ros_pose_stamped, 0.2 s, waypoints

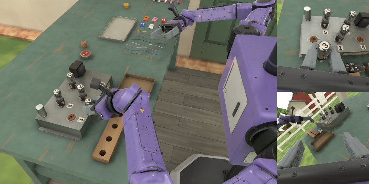R 376 -417 124, 61 79 -7, 71 -58 -41, 94. L 579 46 124, 76 -29 -57, -36 -93 0, 29. Camera 351 507 697, 10 -69 -72, -99 -14 0
right_pose: {position: {x: 0.3761, y: -0.4167, z: 0.1239}, orientation: {x: -0.709, y: -0.180, z: -0.535, w: 0.423}}
right_gripper: {position: 0.0940}
left_pose: {position: {x: 0.5793, y: 0.0462, z: 0.1243}, orientation: {x: 0.872, y: -0.163, z: 0.454, w: 0.084}}
left_gripper: {position: 0.0285}

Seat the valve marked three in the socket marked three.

right_pose: {position: {x: 0.3760, y: -0.4167, z: 0.1240}, orientation: {x: -0.709, y: -0.180, z: -0.535, w: 0.424}}
left_pose: {position: {x: 0.5992, y: 0.0463, z: 0.1254}, orientation: {x: 0.884, y: -0.071, z: 0.460, w: 0.036}}
left_gripper: {position: 0.0190}
